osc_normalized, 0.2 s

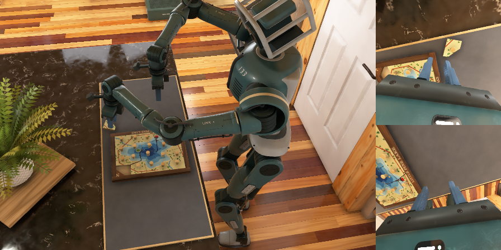R 449 -20 139, 0 0 -100, 15 -99 0, 51. L 623 118 87, 13 2 -99, -16 -99 -4, 29. Base. Camera 248 1095 1236, 4 -65 -75, -100 -9 2

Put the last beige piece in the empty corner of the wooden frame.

[0.000, 0.000, 0.000, 0.000, 0.000, 0.000, 0.08, 0.102, -0.160, -0.065, -0.050, -0.035, 0.273, 0.47, 0.000, 0.000, 0.000]
